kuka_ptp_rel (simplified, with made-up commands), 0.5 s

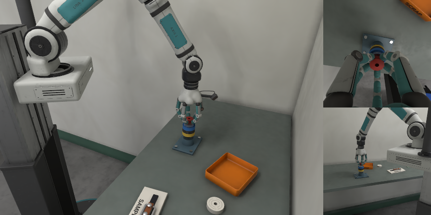R joints 0 44 104 1 32 166, 585 -1 991, 0 1 -100, -97 -23 0, 32, tips 0 -24 147, 23 -7 147, 14 19 147, -14 20 147, -23 -7 147. Torso joints 871. Base. Camera 373 -847 1501, 9 88 -47, 99 -11 -1

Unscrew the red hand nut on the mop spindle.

PTP_REL {A1 -0.06, A2 0.10, A3 -0.16, A4 -0.28, A5 0.24, A6 -19.55}
GRIP(13.0)
SET_thumb({thumb_x 0.0, thumb_y 26.4, thumb_z -15.8})
SET_index({index_x -34.7, index_y 11.6, index_z -23.4})
SET_middle({middle_x -20.4, middle_y -29.3, middle_z -23.4})
SET_ring({ring_x 21.1, ring_y -28.9, ring_z -22.6})
SET_little({little_x 34.8, little_y 11.3, little_z -24.4})
